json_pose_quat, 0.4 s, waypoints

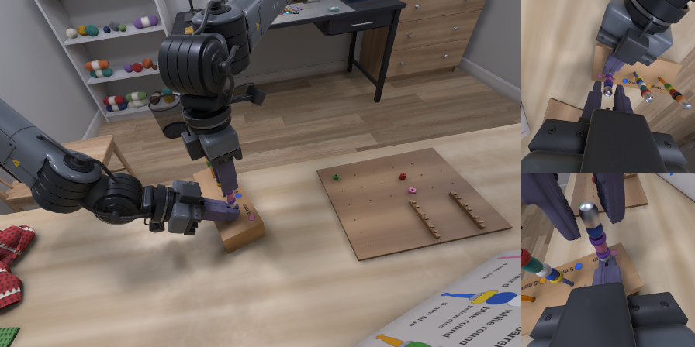R 296 15 72, 6 85 -52, 100 -7 0, 3. L 297 22 169, 0 0 -100, -98 -19 0, 23. Base. Camera 648 17 512, -70 14 -70, 29 95 -10
{"right": {"position": [0.296, 0.015, 0.072], "rotation": [0.333, -0.639, -0.595, -0.357], "gripper": 0.003}, "left": {"position": [0.297, 0.022, 0.169], "rotation": [0.001, 0.770, -0.638, 0.002], "gripper": 0.023}, "base": [0.000, 0.000, 0.000]}

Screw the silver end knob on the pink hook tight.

{"right": {"rotation": [0.333, -0.639, -0.594, -0.358], "gripper": 0.000}, "left": {"rotation": [0.002, 0.968, -0.251, 0.002]}}
